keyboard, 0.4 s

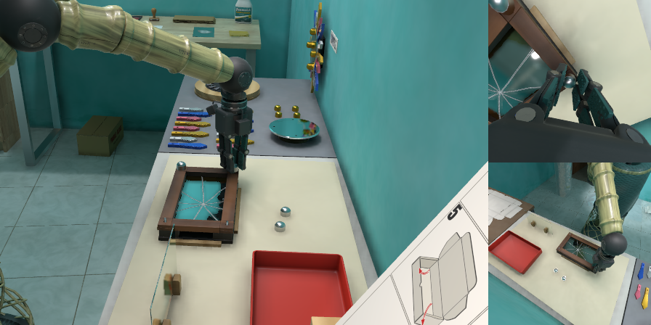R -8 611 1211, 1 100 0, 83 0 56, 22. Base. Camera 694, 2 45 89, 100 -3 0

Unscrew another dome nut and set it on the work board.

> d1 k1 q48 x8
